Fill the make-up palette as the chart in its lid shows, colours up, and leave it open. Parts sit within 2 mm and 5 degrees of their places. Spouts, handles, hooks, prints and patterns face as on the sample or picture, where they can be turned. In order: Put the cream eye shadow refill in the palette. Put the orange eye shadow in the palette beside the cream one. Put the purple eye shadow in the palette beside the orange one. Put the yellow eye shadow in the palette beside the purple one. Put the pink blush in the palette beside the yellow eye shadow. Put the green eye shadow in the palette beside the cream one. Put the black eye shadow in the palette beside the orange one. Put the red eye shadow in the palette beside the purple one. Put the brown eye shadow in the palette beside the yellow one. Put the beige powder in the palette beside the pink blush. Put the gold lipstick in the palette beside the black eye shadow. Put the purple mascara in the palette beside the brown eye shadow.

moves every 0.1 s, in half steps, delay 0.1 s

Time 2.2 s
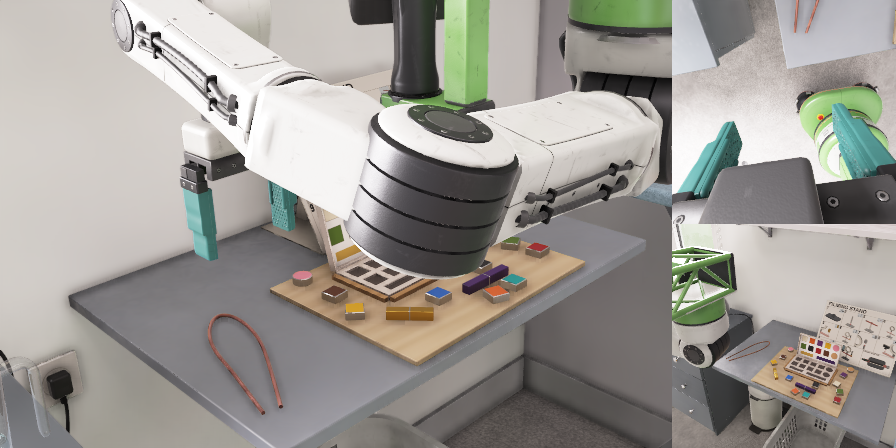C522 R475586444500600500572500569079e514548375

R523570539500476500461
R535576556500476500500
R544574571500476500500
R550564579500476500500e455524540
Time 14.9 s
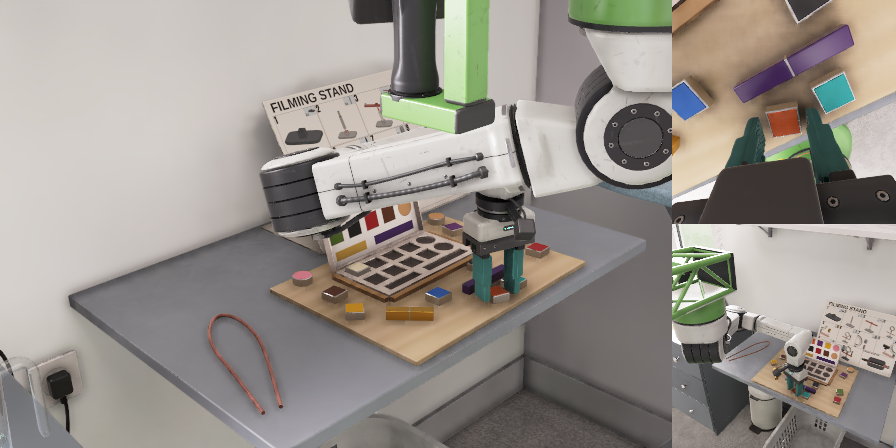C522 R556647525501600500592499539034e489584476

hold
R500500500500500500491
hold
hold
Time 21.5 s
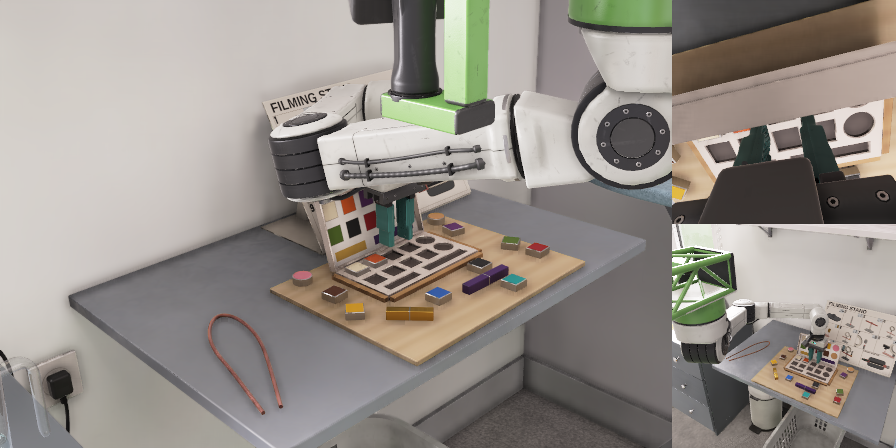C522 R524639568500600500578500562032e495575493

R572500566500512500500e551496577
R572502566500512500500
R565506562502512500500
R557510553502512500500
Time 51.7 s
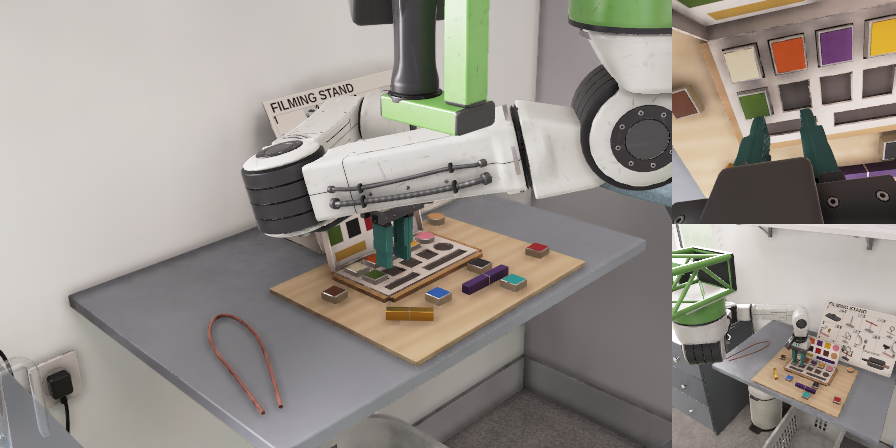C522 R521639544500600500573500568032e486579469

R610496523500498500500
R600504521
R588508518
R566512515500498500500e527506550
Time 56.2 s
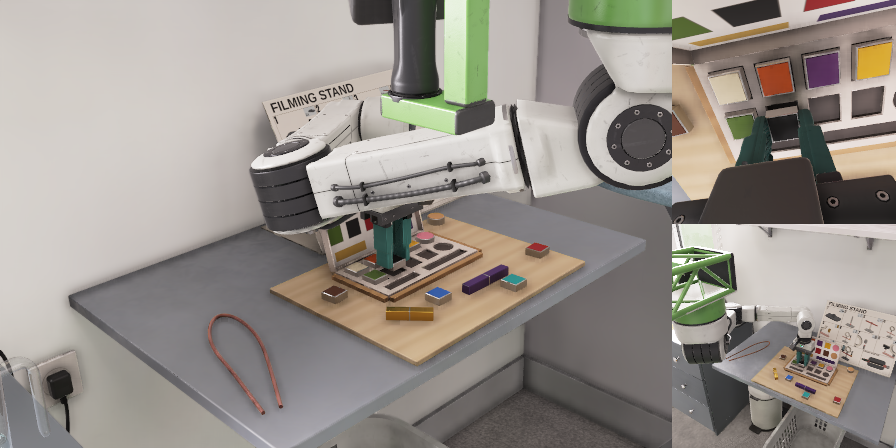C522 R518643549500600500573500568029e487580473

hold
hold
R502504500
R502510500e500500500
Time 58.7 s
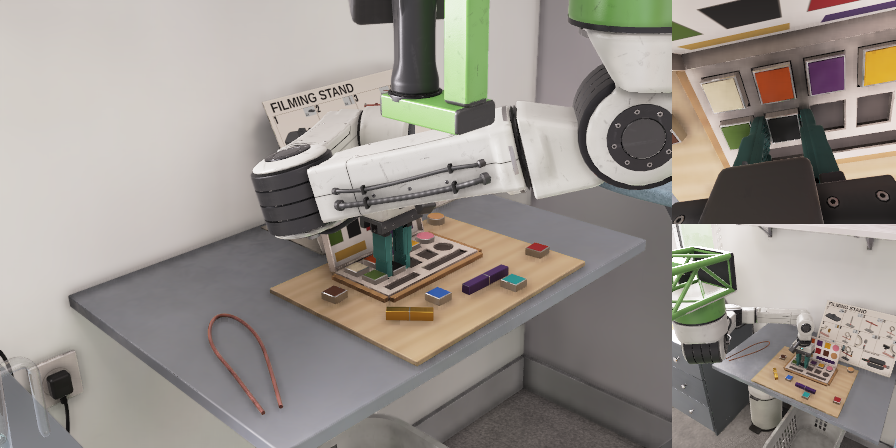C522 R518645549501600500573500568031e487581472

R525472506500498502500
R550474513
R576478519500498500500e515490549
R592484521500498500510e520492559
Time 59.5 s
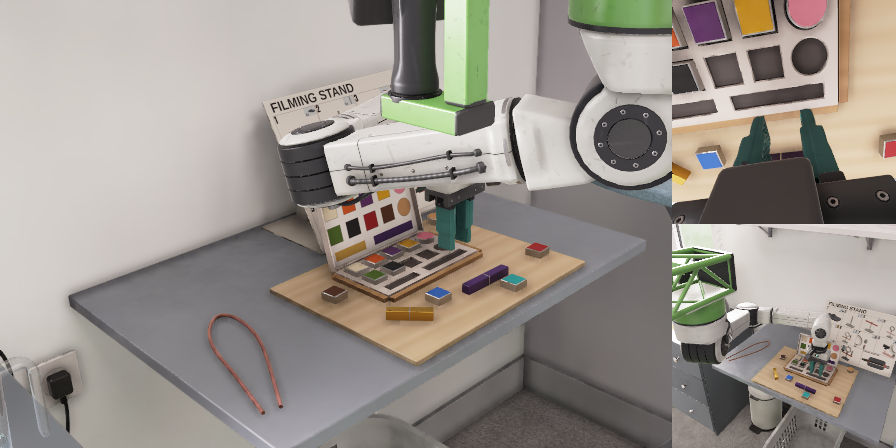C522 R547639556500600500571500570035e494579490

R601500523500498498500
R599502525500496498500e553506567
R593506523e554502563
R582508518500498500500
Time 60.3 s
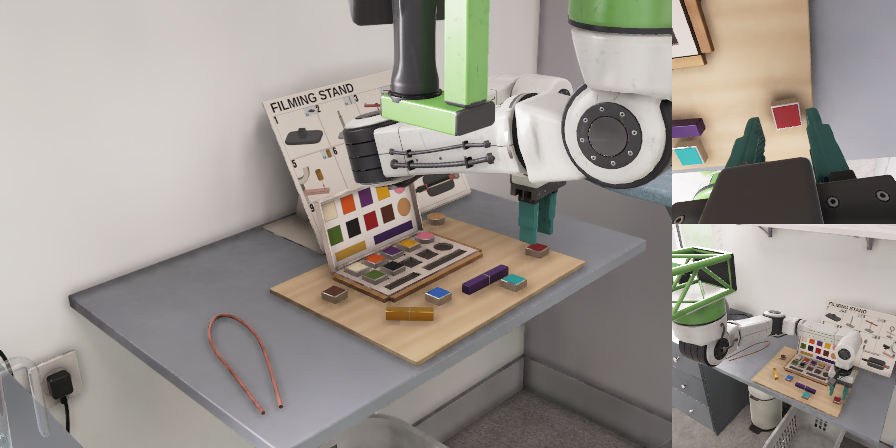C522 R580642564500600500568500573041e515583514

hold
hold
hold
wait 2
R499512498
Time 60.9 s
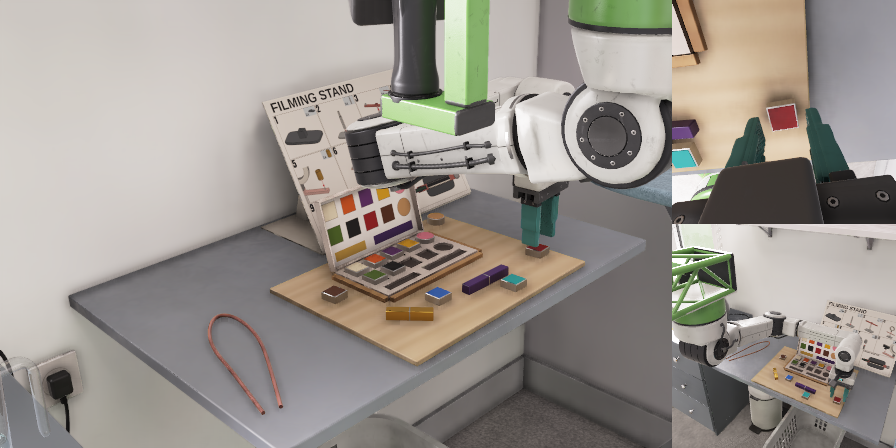C522 R580642564500600500568500573041e515583514

R499522498500500500492
R499524498
R499516498
R500508500
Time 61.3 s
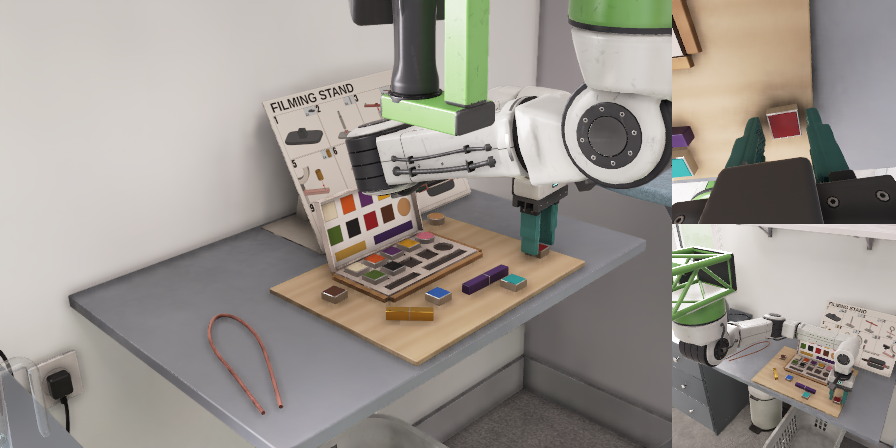C522 R580647563500600500568500573039e515586513

hold
R500500500
R500500500500502500491
hold
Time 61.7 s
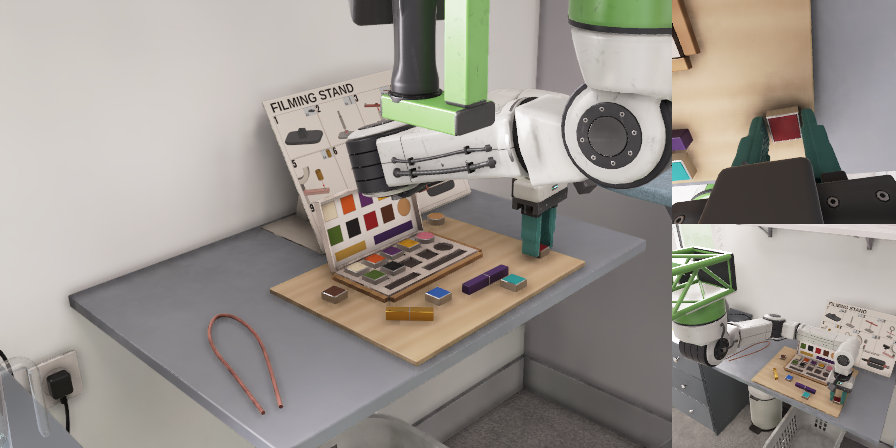C522 R580647564500600500569500573029e515586513

hold
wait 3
R500488498
R496476499
R474470496e478480488
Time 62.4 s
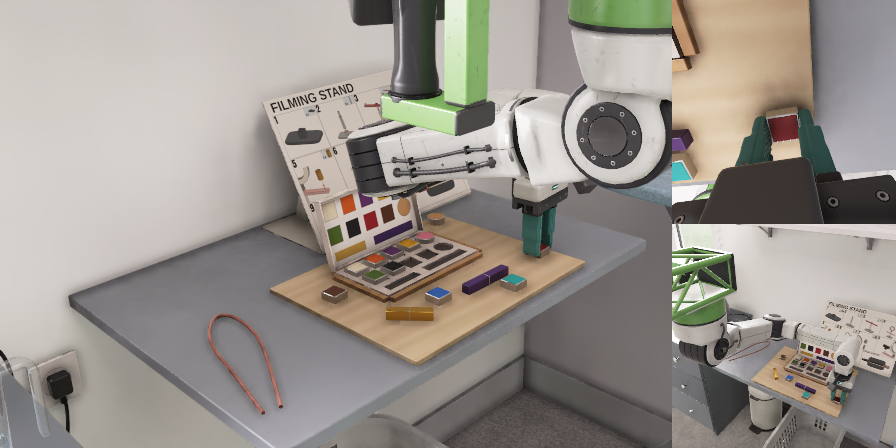C522 R580646564500600500569500572029e515586513

R448472493e462480472
R420478488499502498500e448482454
R403484486498504500500
R393490483500504500500
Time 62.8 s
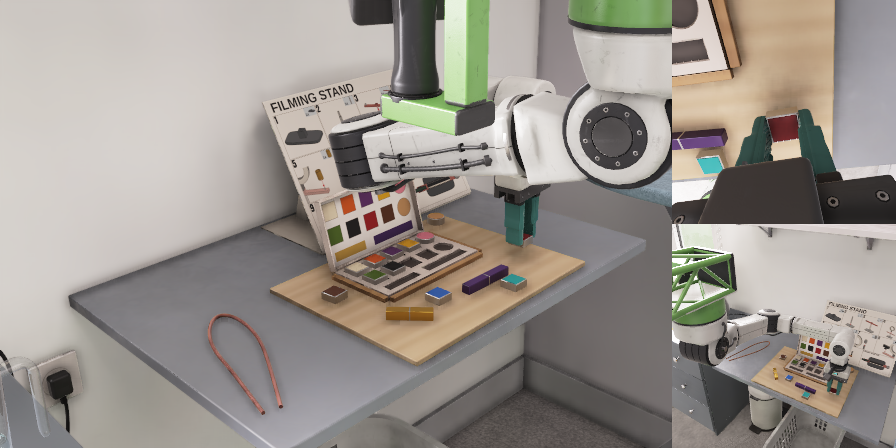C522 R567640562501600500570500572029e505581504

R393494483
R392498485500502500500e453486434
R394500486500504502500
R401504485
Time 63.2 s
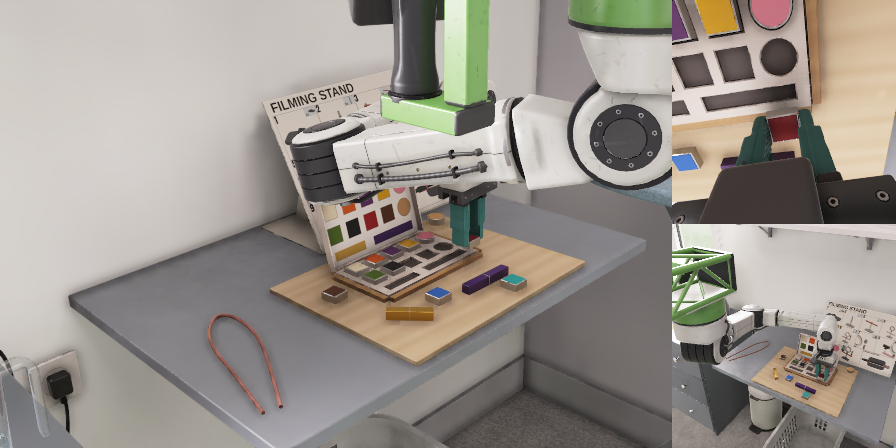C522 R547639559501600500571499570029e496580493

R413506486500502500500
R435510490500504500500
R456514495
R478514497
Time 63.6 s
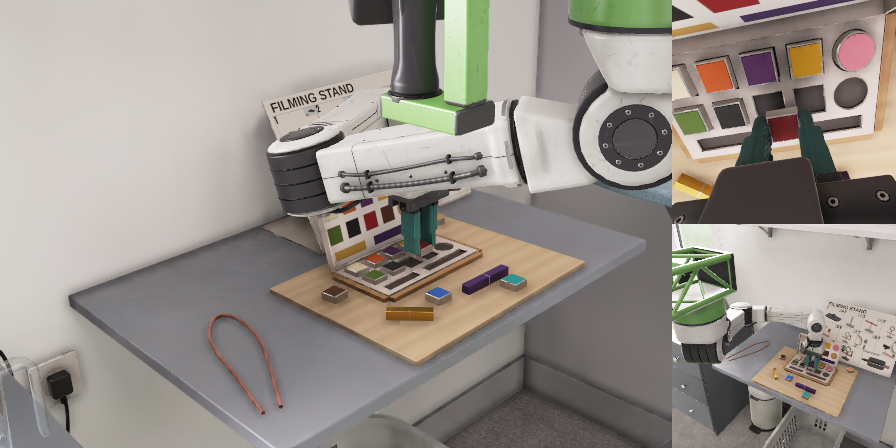C522 R527641556500600500573500568029e491580482

R492510498
hold
hold
hold
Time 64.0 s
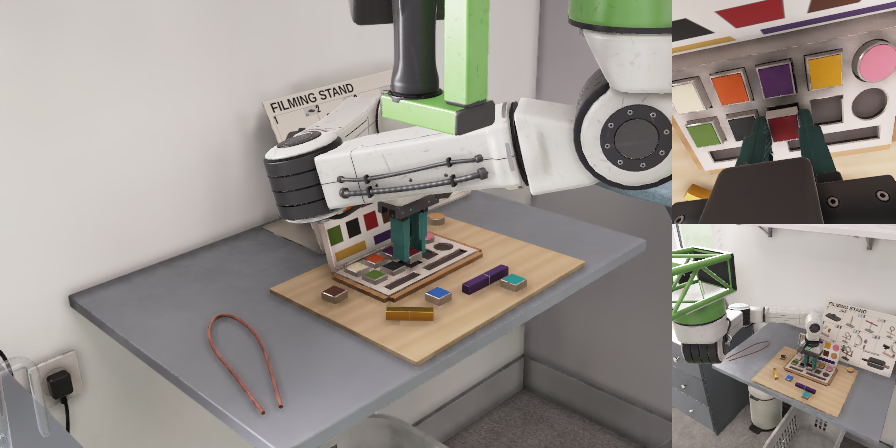C522 R525643556500600500573500568029e490580481

R502504500
R502510500
R502514500
R502512500
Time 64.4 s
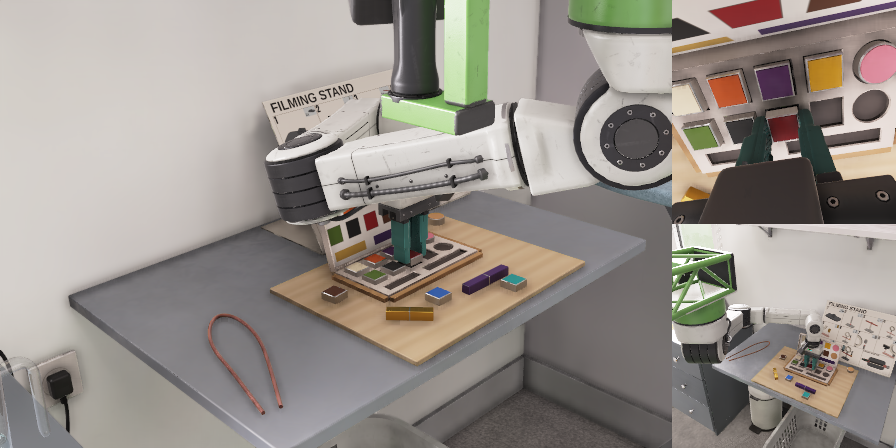C522 R526645556500600500573500568029e491581481

R500508500
R500502500
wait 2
R500502500500500500510
R500502500500500500503
hold
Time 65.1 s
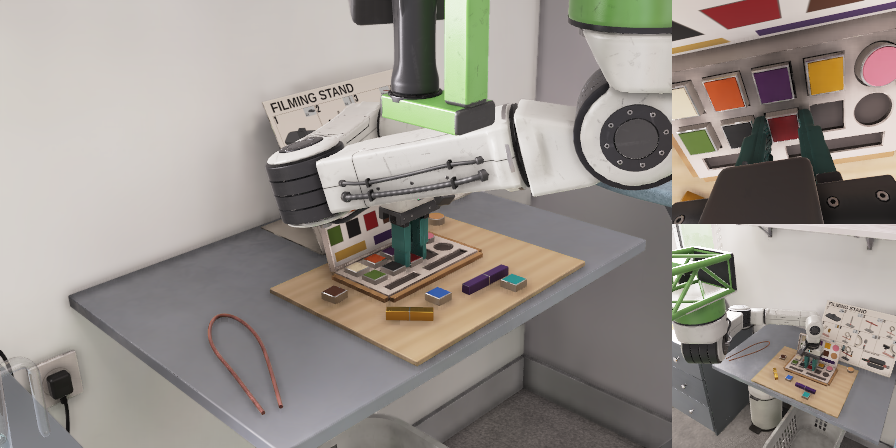C522 R526646556500600500573500568031e491582482

hold
hold
hold
hold
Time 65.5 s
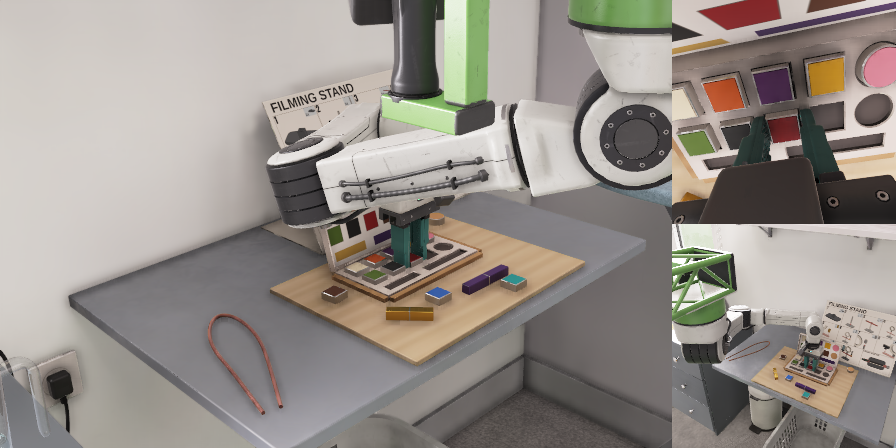C522 R526646556500600500573500568032e491582482

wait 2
R500486500e496484501
R497474497
R483470485500498500500
R464472470
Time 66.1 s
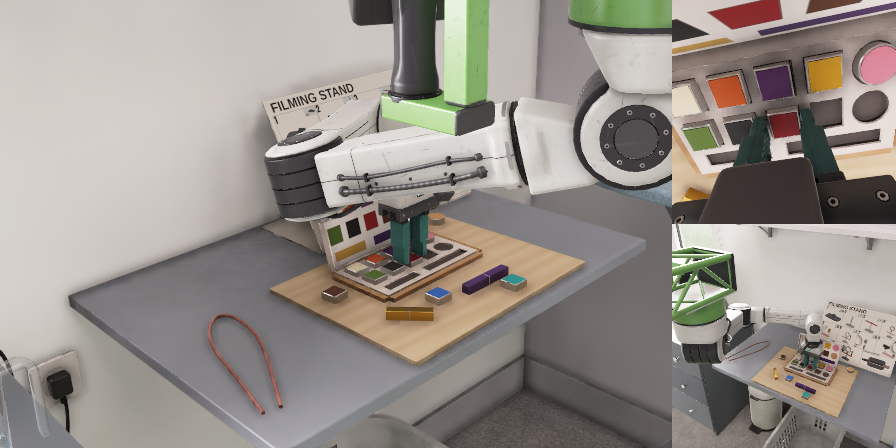C522 R526644556500600500573500568032e490580482

R443476455500496500500
R428484443500494500510
R421492437500494500500e477490418
R423498437500494500500e483492421
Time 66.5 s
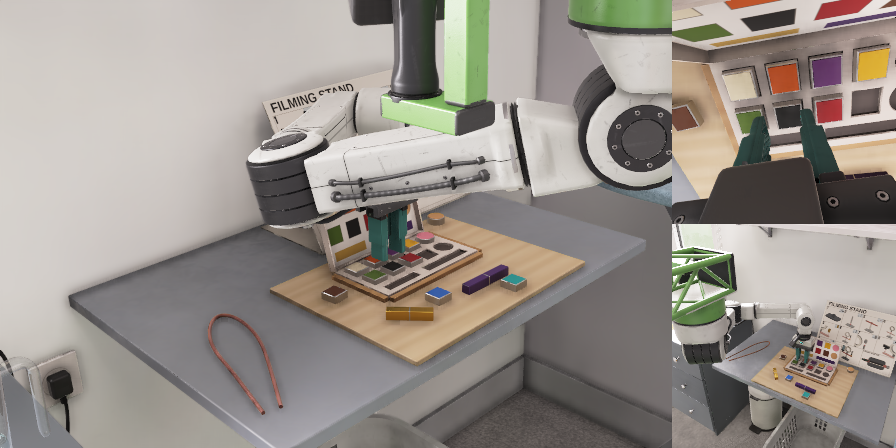C522 R512639546500600500571500571032e485577465

R428502443498494500500e487494429
R436506449498494500500e492498440
R452512461500496500500e497502454
R468516473500496500500
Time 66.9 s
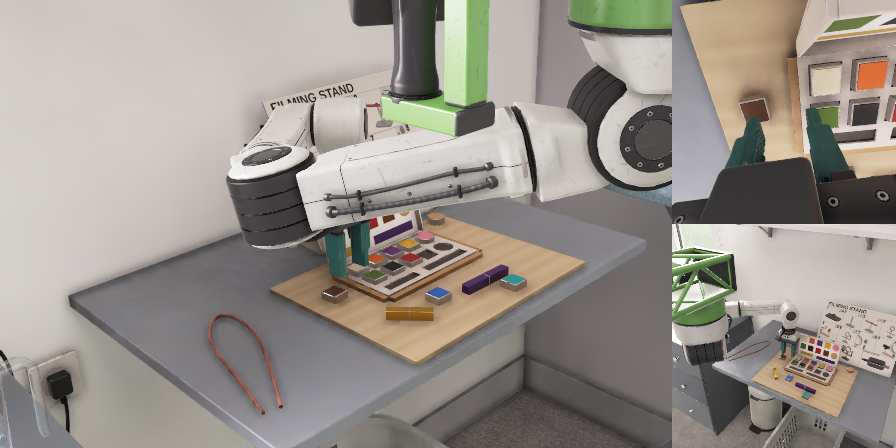C522 R498639534500600500568500574042e483577452

R483514487
R495510497
hold
hold
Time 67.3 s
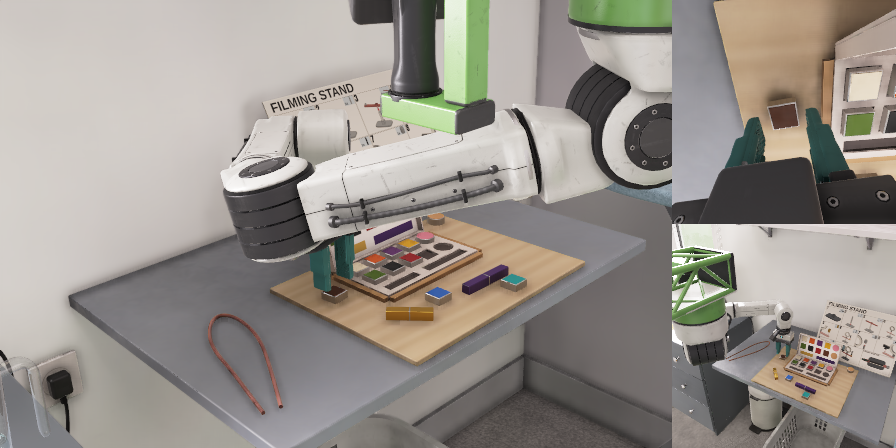C522 R494642532500600500567500575042e483578450

hold
R500512500
R500522498500500500492
R500522498
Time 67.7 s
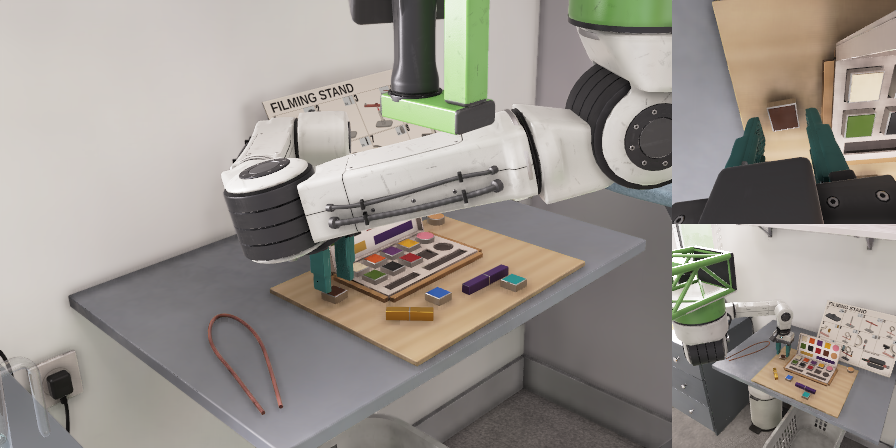C522 R494644532500600500567500575042e483580450

R500516500
hold
hold
hold
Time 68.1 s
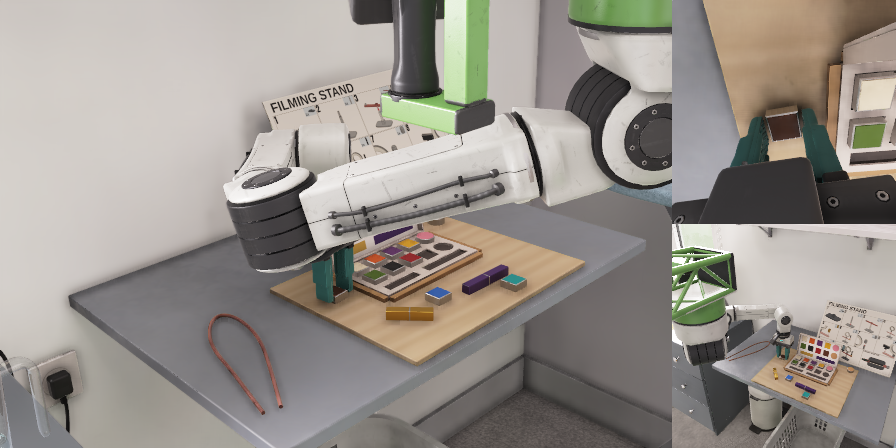C522 R494647531500600500567500575034e484581450

R500500500500500500491
hold
hold
hold
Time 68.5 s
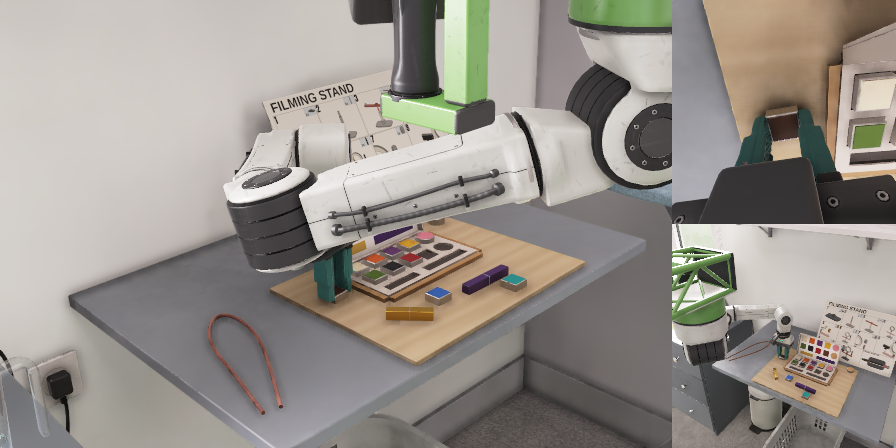C522 R494647532500600500567500575029e484581450

R500500500500498500496
hold
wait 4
R500488500
R504476501
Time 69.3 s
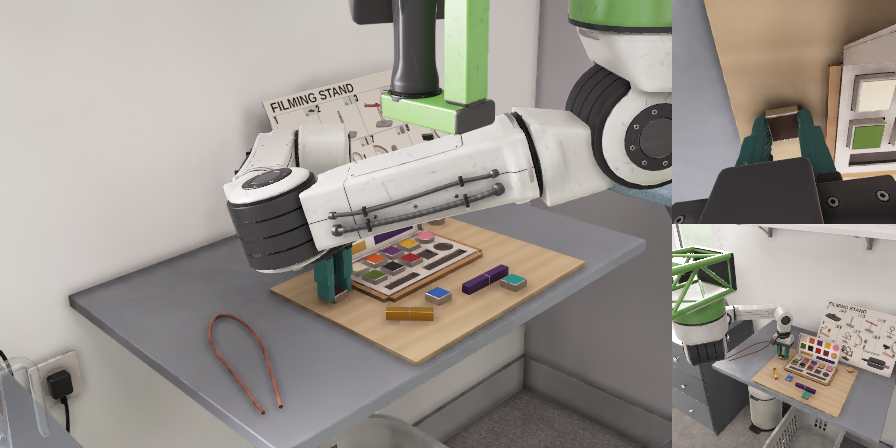C522 R494647532500600500566500575029e484581450

R519470515500502502500
R538472530500504500500e499484539
R557478545500504500500e501486554
R570484557500504500500e507494570
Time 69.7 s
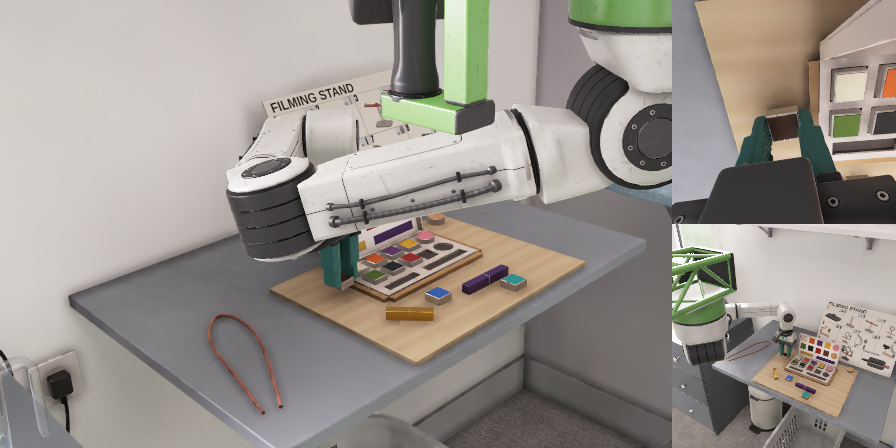C522 R500641536500600500567500574029e483578457

R577490563500506500500e513500580
R577494563e519504581
R577496563502504500500e523504580
R577500563502506500500e527502581
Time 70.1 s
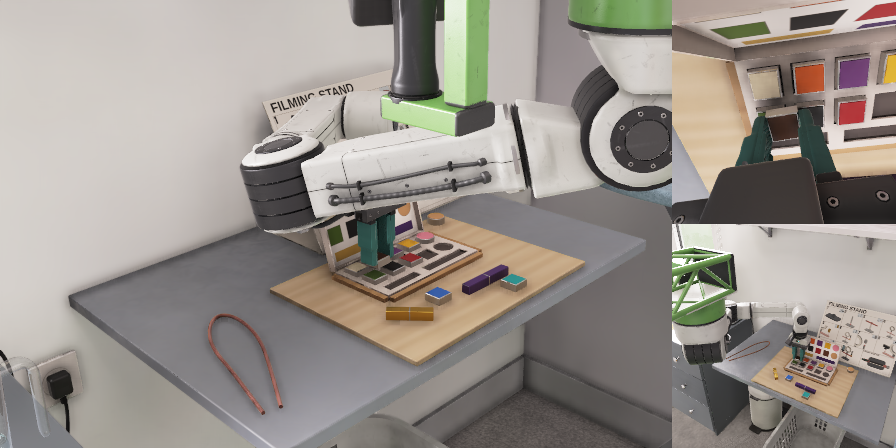C522 R514639547500600499569500572029e486578470

R572504557e529506573
R564506551500504500500e529504565
R548510539500504500500
R532514527500504500500
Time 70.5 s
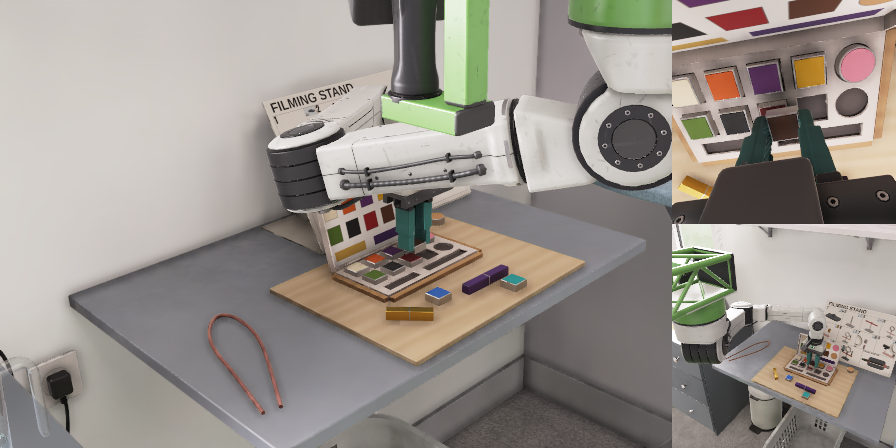C522 R530640561500600500572500569029e493579489

R516514512
R505510503
hold
hold
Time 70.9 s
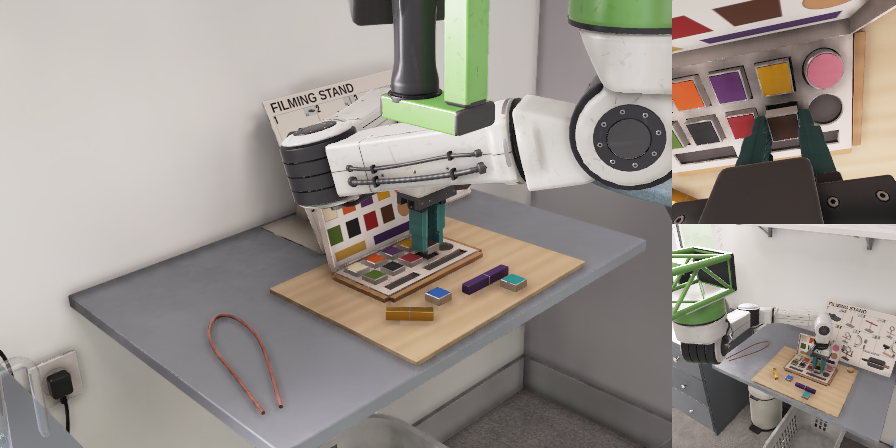C522 R534643563500600500573500568029e495580491

hold
R500504500
R500510500
R500514500
R500512500
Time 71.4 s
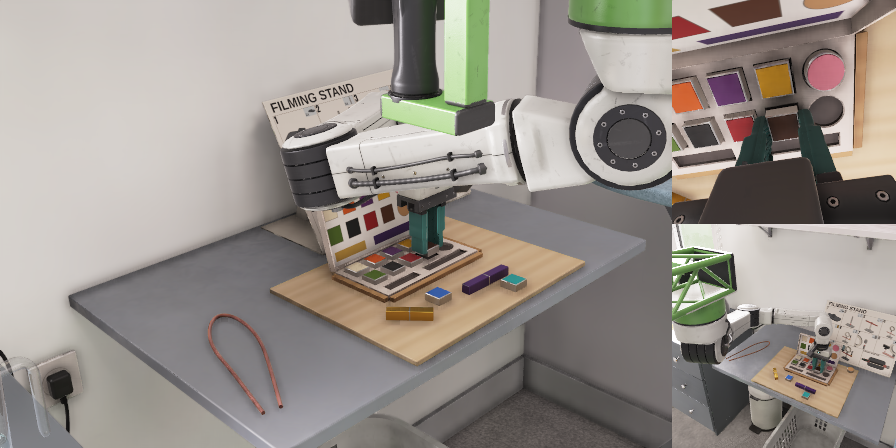C522 R534644563500600500573500568029e495581490

R500508500
hold
hold
R500500500500500500510
R500500500500500500503
